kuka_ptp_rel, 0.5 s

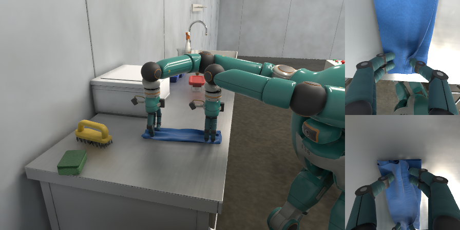R joints 112 77 -79 71 -81 93 -30, 592 -403 20, -4 -4 -100, -65 -76 5, 31, tips 0 -26 145, 12 22 146, -12 23 146. L joints 133 -4 -74 46 -81 91 -52, 426 -258 20, -2 -3 -100, -66 -75 4, 30, tips 0 23 145, 12 -24 146, -12 -24 146. Torso joints 372. Camera 982 408 462, -47 -79 -39, -86 51 0

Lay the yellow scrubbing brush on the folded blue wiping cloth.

R: PTP_REL {A1 -0.17, A2 1.31, A3 0.17, A4 1.01, A5 0.12, A6 0.12, A7 -0.28}
L: PTP_REL {A1 0.67, A2 -1.23, A3 0.24, A4 -1.33, A5 0.19, A6 0.15, A7 0.05}
L: GRIP(30.6)
